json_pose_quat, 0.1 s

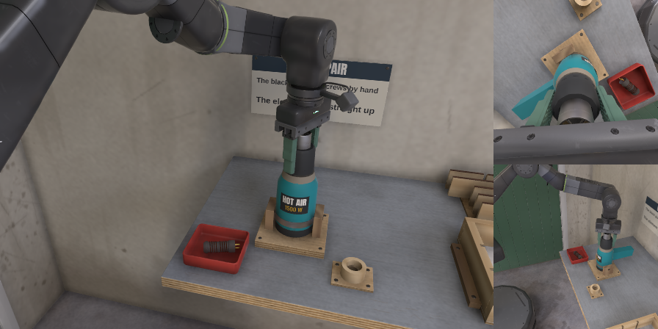R 549 -509 178, 0 0 -100, -66 75 0, 57. Camera -99 -324 539, 87 -11 -49, -12 -99 1
{"arm": {"position": [0.549, -0.509, 0.178], "rotation": [0.001, 0.353, -0.936, -0.001], "gripper": 0.057}}

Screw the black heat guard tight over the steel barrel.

{"arm": {"rotation": [0.001, 0.110, -0.994, -0.001], "gripper": 0.046}}
